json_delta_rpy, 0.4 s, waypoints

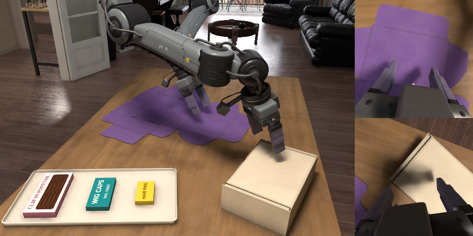R 612 -233 121, 24 23 -94, 73 -68 3, 94. L 322 -26 57, 50 0 -87, 1 -100 0, 70. Base. Camera 766 -966 552, -44 77 -46, 87 50 -1

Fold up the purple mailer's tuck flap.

{"right": {"position": {"x": 34.6, "y": -57.3, "z": -15.1}, "rotation": {"roll": 4.9, "pitch": -2.9, "yaw": -11.4}}, "left": {"position": {"x": -0.2, "y": -0.1, "z": -0.1}}, "base": {"forward": -0.2, "left": 0.1, "turn_left": 0.0}}
